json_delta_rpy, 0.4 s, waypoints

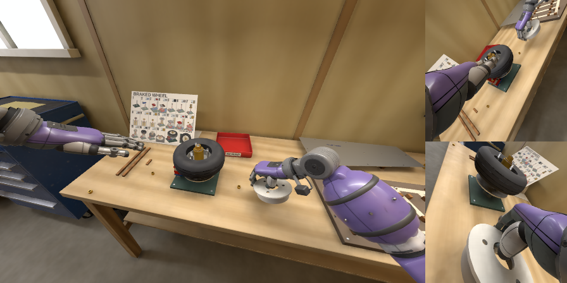R 510 -169 891, 5 5 -100, 68 73 7, 2, tips 16 39 121, 24 58 123, 7 54 122, -10 43 56. L 418 268 1070, 0 0 -100, -71 71 0, 29, tips 55 -104 74, 27 -143 97, 5 -154 102, -18 -145 98. Base. Head 0 34. Camera 179 0 1320, 83 0 -57, 0 -100 0

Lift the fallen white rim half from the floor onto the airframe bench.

{"right": {"position": {"x": 0.2, "y": 0.4, "z": -41.7}, "rotation": {"roll": -0.1, "pitch": -0.1, "yaw": 0.0}, "grip": 0.00, "thumb": {"thumb_x": 2.2, "thumb_y": 14.0, "thumb_z": -5.0}, "index": {"index_x": -1.7, "index_y": -9.3, "index_z": -3.3}, "middle": {"middle_x": -1.0, "middle_y": -8.5, "middle_z": -4.3}, "ring": {"ring_x": 0.0, "ring_y": 0.0, "ring_z": -0.1}}, "left": {"position": {"x": -0.1, "y": 0.0, "z": -0.1}, "thumb": {"thumb_x": -0.6, "thumb_y": 0.2, "thumb_z": 0.0}, "index": {"index_x": 0.0, "index_y": -0.1, "index_z": -0.1}, "middle": {"middle_x": 0.0, "middle_y": -0.3, "middle_z": 0.3}, "ring": {"ring_x": 0.1, "ring_y": 0.3, "ring_z": 0.1}}, "base": {"forward": -0.1, "left": 0.0, "turn_left": 0.0}}
